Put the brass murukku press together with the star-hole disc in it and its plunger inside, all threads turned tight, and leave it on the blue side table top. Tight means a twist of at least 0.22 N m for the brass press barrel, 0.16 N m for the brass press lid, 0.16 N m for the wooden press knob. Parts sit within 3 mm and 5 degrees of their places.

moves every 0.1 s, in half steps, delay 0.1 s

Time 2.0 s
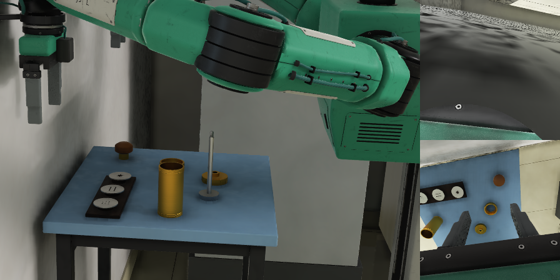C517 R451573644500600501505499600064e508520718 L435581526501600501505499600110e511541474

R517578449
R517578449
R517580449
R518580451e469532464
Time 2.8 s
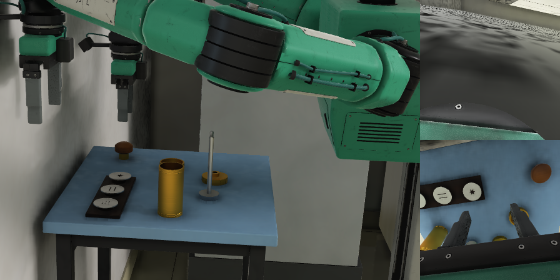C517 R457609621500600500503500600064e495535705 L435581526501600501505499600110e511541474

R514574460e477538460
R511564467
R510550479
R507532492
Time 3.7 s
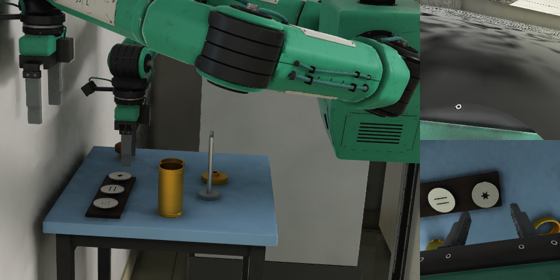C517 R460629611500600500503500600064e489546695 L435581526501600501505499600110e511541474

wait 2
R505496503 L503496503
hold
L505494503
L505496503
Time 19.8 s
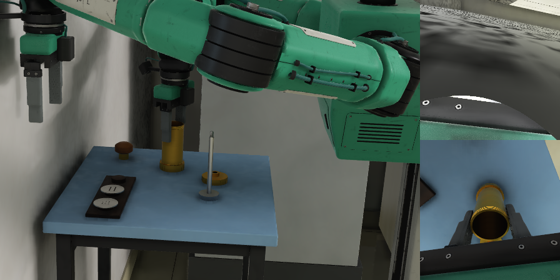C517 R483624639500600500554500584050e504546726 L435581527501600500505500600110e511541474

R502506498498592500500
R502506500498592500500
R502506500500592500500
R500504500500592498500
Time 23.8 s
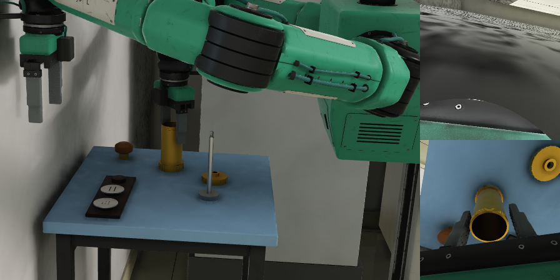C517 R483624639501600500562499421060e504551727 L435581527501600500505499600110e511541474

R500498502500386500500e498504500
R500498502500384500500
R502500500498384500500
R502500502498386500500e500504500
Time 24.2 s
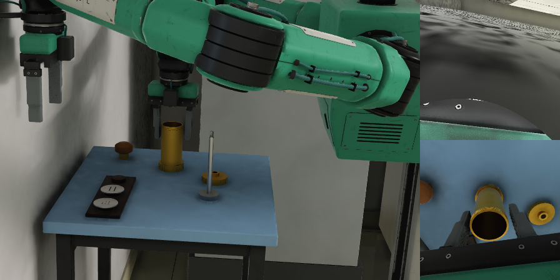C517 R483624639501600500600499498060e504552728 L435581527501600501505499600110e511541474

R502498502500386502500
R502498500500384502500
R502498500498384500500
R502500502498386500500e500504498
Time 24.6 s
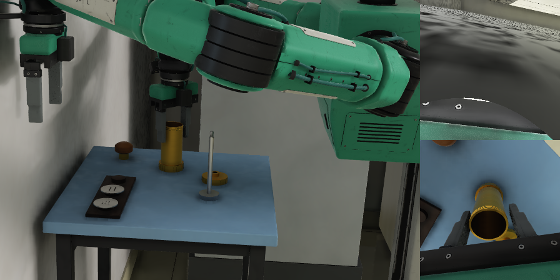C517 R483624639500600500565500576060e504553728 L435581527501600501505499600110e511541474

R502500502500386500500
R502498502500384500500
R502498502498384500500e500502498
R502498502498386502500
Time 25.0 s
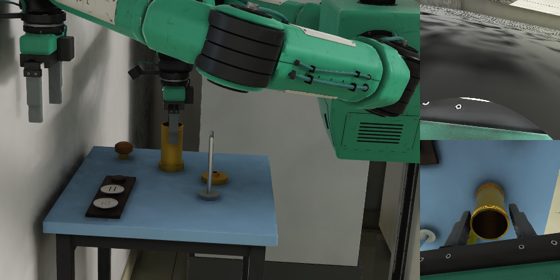C517 R483624639501600500483500598060e504554728 L435581527501600501505499600110e511541474

R502498500500386502500
R502500500500392500500
R500498500500434500500
R500498502500478500500e500494500
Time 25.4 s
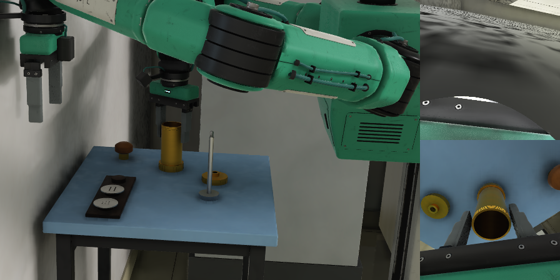C517 R483624639501600500414501551060e504555728 L435581527501600501505499600110e511541474

hold
hold
hold
hold
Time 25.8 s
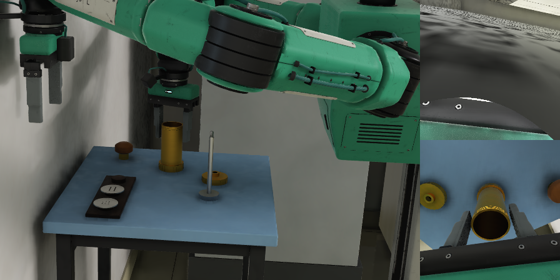C517 R483624639501600500409501542060e504554728 L435581527501600501505499600110e511541474

hold
R504500499
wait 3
R500500502
R500504502
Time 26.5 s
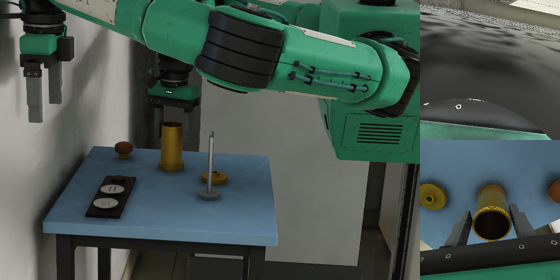C517 R483624639501600500409501542060e504554728 L435581527501600501505499600110e511541474

R500506502500500502460
R500504502500500502460
R502500500500500500460
R502500502500500500490
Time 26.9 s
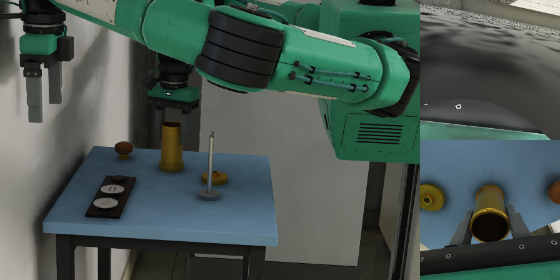C517 R483625639500600500409500543050e504554728 L435581527501600501505499600110e511541474

R502502502500500500490
R502506502500500500490
hold
R502508502
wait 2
R502508502500520498500
R502508502500558498500
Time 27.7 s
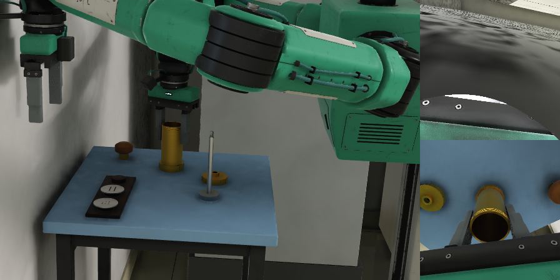C517 R483625639500600500410500543050e504554728 L435581527501600501505499600110e511541474

R502508502500586498500
R502508502500594498500
R502508502500594498500
R502508502500594498500
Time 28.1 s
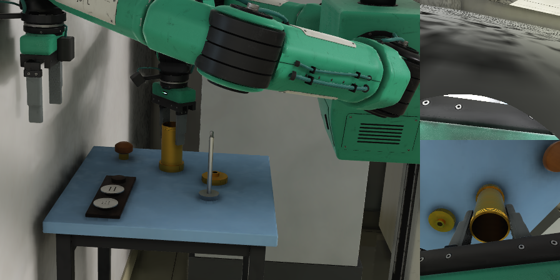C517 R483625639500600500446500584050e504555728 L435581527501600501505499600110e511541474

R502508502500594498500
R502508502500594498500
R502508502500594498500
R502508502500594498500
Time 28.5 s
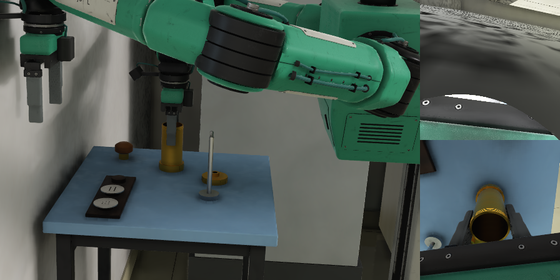C517 R483626639500600500514500599050e504556728 L435581527501600501505499600110e511541474

R502508502500594498500
R502508502500594498500
R502508502500594498500
R502508502500594498500
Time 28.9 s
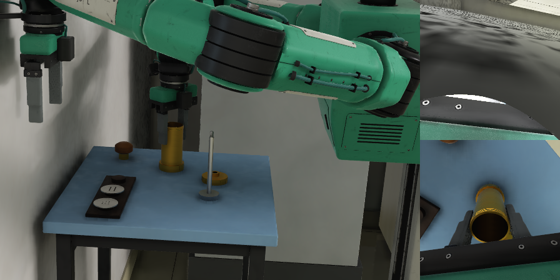C517 R483626639500600500575500566050e504557728 L435581527501600501505499600110e511541474

R502508502500594498500
R502508502500594498500
R502508502500594498500
R502508502498594498500
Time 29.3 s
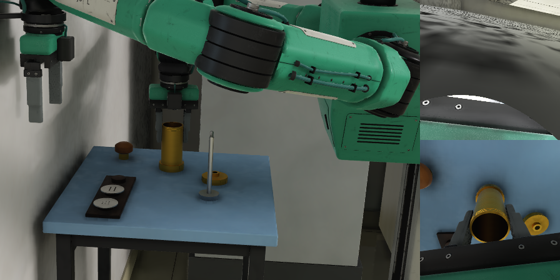C517 R483626639500600500600500501050e504559728 L435581527501600501505499600110e511541474

R502508502498594498500
R502508502500594498500
R502508502500594498500
R502508502498594498500
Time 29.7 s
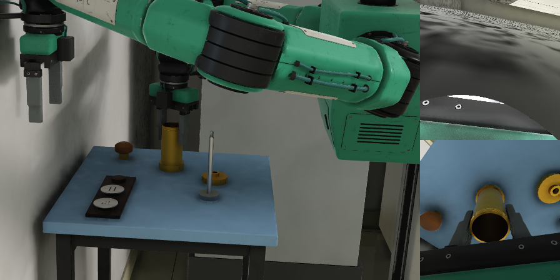C517 R483626639500600500576500435050e504560728 L435581527501600501505499600110e511541474

R502508502498594498500
R502508502500594498500
R502508502500594498500
R502508502498596498500
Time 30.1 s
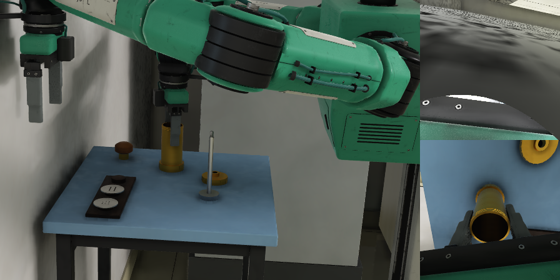C517 R482626639500600500515500401050e504561728 L435581527501600501505499600110e511541474

R502508502498596498500
R502508502500594498500
R502508500500594498500
R502508502498594498500
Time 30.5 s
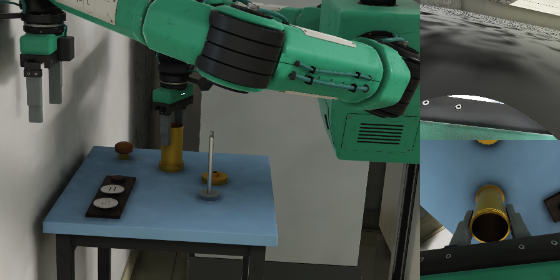C517 R482626639500600500446500416050e504563729 L435581527501600501505499600110e511541474

R502508502498594498500
R502508500500594498500
R502508500500578498500
R502508502498542498500
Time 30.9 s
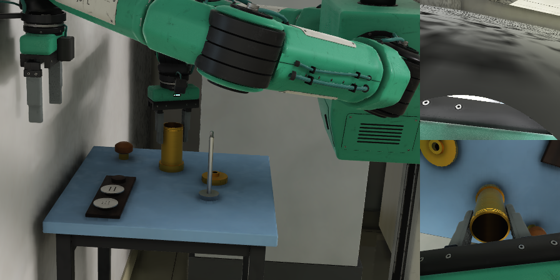C517 R483626639500600500404500471050e504565729 L435581527501600501505499600110e511541474

R502508502498514498500
hold
hold
R502498502500500500510
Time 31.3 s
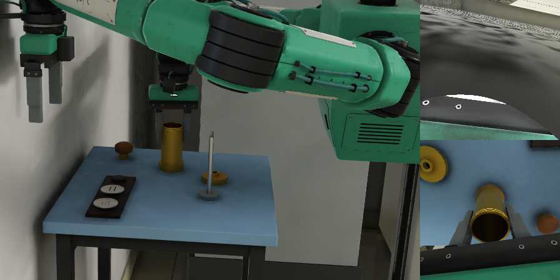C517 R482626639500600500401500490050e504565729 L435581527501600501505499600110e511541474

R502494502498492500500
R502476502498456498500
R502456502498418500500
R502446500498400500500
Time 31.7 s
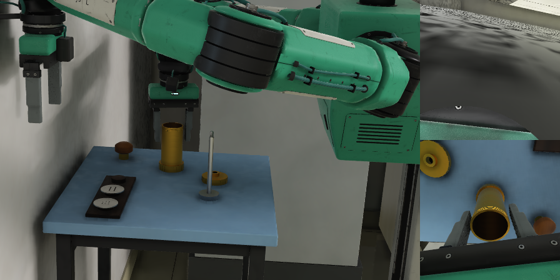C517 R483624639501600500403500475060e504564729 L435581527501600500505499600110e511541474

R502452502500396500500
R500470502500396502500e500482500
R502490502500396502481
R502498502498396500500
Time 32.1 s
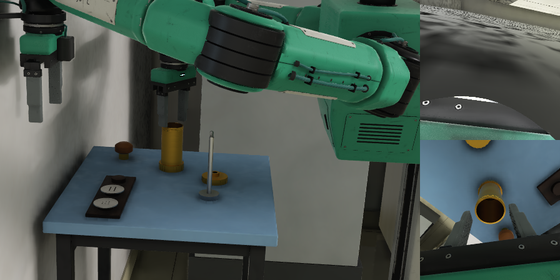C517 R483614639500600500449500414060e504560729 L435581527501600501505499600110e511541474

R502500502498396500500
R500500502500398502500
R502500500500398502500
R502498500500396500500e497500497
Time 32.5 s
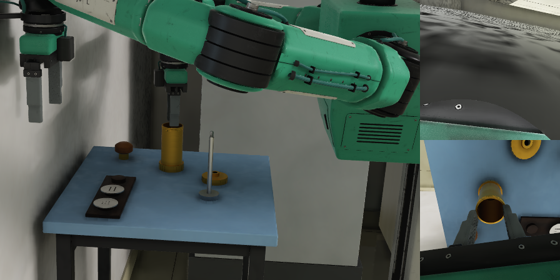C517 R483614639500600500525500403041e504561729 L435581527501600500505499600110e511541474

R502498502498396500500 Le497502503
R502502502498396500500
R502504502500404500500e498506498
R500500500500440502500
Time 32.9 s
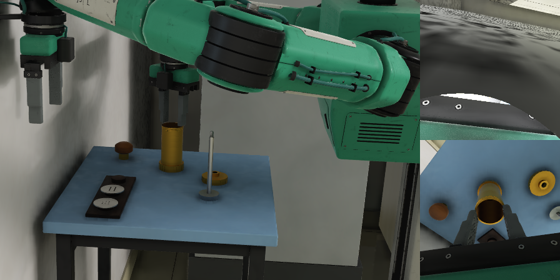C517 R483615639501600499587499451041e504562729 L435581527501600501505499600110e511542474

hold
hold
hold
hold
R502504502
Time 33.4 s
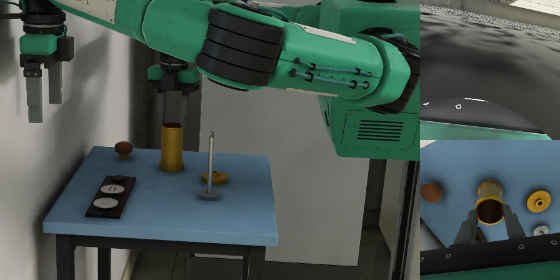C517 R482615639500600500597500475041e504562729 L435581527501600500505499600110e511541474

R502510502
R502512502500512500500
R502516502500528498500
R502522502500546498500
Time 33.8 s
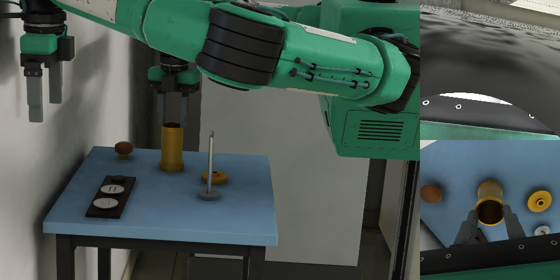C517 R482616639500600500596500471041e504562729 L435581527501600501505499600110e511540474

R502528502500558498500
R502530502500564498500
R502532502500566498500
R502532502500566498500
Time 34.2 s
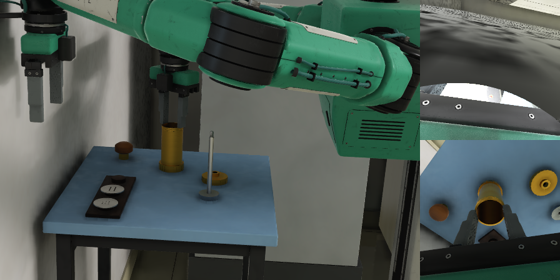C517 R483616639500600500577500436041e504563729 L436581527500600501505499600110e511541474

R502534502500566498500
R502532502498564498500
R502532502498564498500
R502534502500564498500
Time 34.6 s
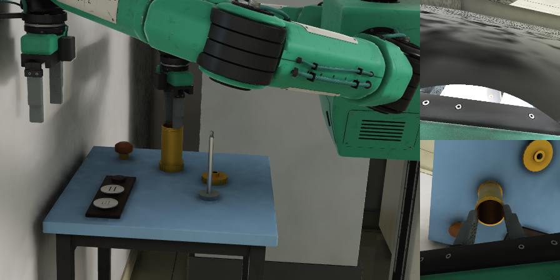C517 R483616639500600500537500407041e504564729 L436581527500600501505499600110e511541474

R502532502500564498500
R502532502498564498500
R502534502498564498500
R502532502498564498500
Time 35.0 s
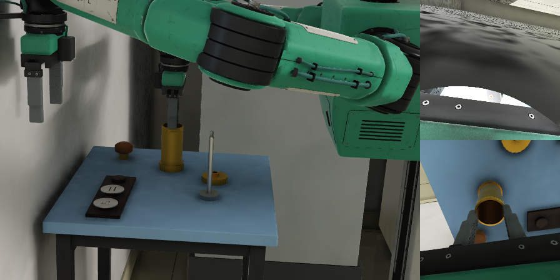C517 R483616639500600500490500400041e504565729 L436581527500600501505499600110e511541474

R502532502498562498500
R500500502500486500500
hold
hold
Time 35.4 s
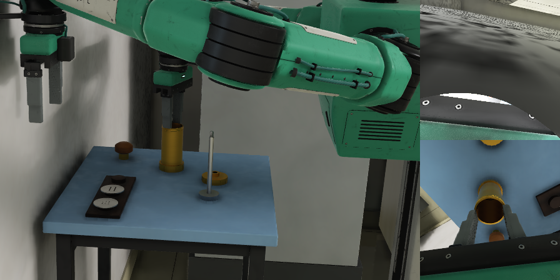C517 R482616639500600501467501405041e504565728 L435581527501600500505499600110e511541474

hold
hold
R505478497
R507458492498496500497
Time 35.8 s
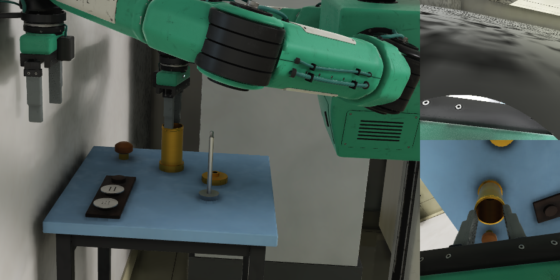C517 R482616639500600500473500404041e504565729 L435581527501600501505499600110e511541474

R514450479498474500500
R521456465500446500500
R525460454500420500500
R528468449500402500500
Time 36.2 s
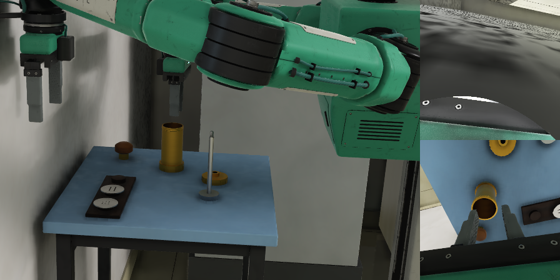C517 R485606634500600500494500400038e501561725 L435581527501600500505500600110e511540474

R530472448500394500500e471488453
R532474448500392500500e472486449 Le497502503
R531480446498392500500
R531482446498392500500
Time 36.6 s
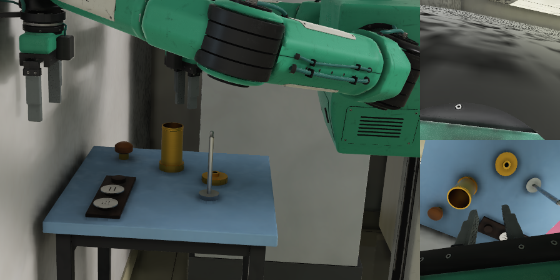C517 R491600623500600500567500425038e495557714 L435581527500600501505499600110e511540474

R531480444498394500500
R533486446500394500500
R533490446500392502500e480492437
R531492446498392500500e486468448
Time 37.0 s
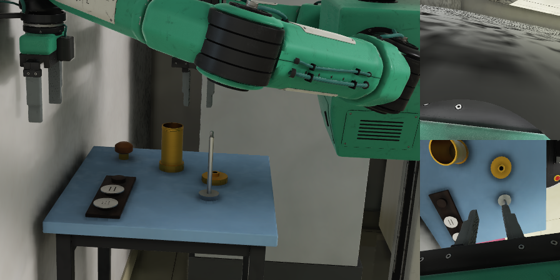C517 R498596610500600500600500498038e490557701 L435581527501600501505499600110e511541474

R528496451498394500500e489480449
R525502458498394500500e489508449
R519510467500394500500e490518463
R514514479500396500500e493522477
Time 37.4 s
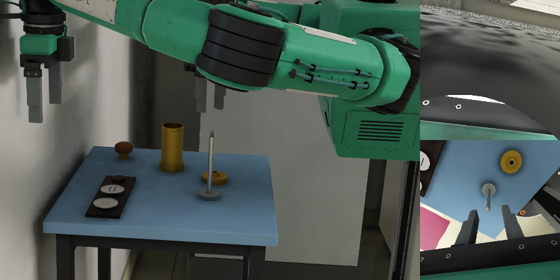C517 R504596599500600500569500572038e487554689 L435581527501600501505499600110e511541474

R508514492498410500500
R504510499498432500500
R502506502500462500500
hold
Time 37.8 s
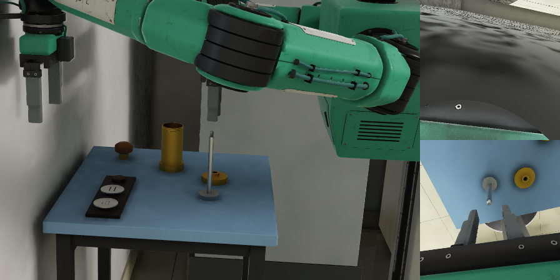C517 R505599596500600499509501600038e486558685 L435581527501600501505499600110e511541474

hold
hold
R498516502
R496532501
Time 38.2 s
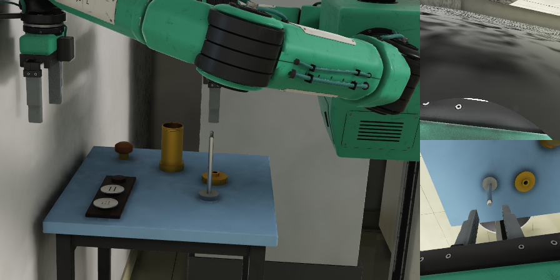C517 R505599595500600500503500600038e486559685 L435581527501600501505499600110e511541474

R498546500
R500552500
R502548502
R502540502
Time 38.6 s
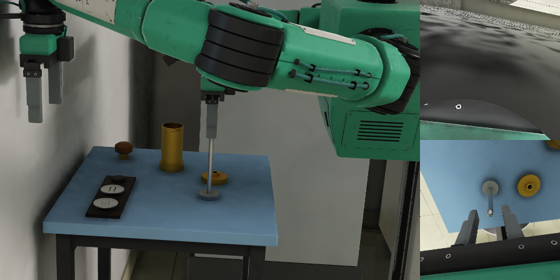C517 R504609595500600500504500600038e486564685 L435581527501600501505499600110e511541474

R502528502
R502516502
R502506502
hold
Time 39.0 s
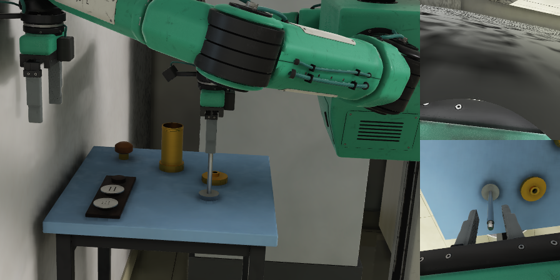C517 R504616595500600500504500600038e486568685 L435581527501600501505499600110e511541474

hold
R502498502500500502463
hold
hold
